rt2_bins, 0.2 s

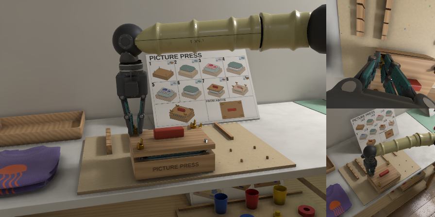R 803 185 110, 0 0 -100, -22 -97 1, 13. Base. Camera -13 318 376, 93 -25 -26, -26 -96 -4

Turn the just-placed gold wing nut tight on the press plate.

0 128 128 128 128 128 51 232 128 128 128
